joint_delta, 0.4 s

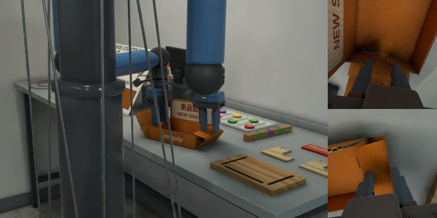R joints -25 -13 108 -4 -95 29, 336 -114 64, 4 -6 -100, -8 -100 6, 34. L joints -24 -9 103 0 -94 -71, 354 92 55, 1 -1 -100, -100 8 -1, 34. Torso joints 790. Base. Camera -890 -683 468, 83 50 -25, 52 -85 0

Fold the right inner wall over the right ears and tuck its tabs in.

R528493499524517474504 L501502483499506500502 T498 B500500500
